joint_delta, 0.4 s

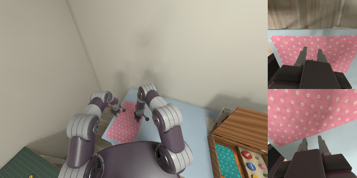R joints -13 45 41 85 -1 10 -36, 400 -113 91, -1 -1 -100, 77 -64 -1, 39. L joints -12 52 40 62 0 27 62, 486 95 95, 0 0 -100, 76 -64 0, 38. Torso joints 864. Base. Camera 23 -11 940, 68 -9 -73, -14 -99 0

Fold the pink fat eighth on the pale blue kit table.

R501508510506510477378500 L503552472452498517610500 B500500500
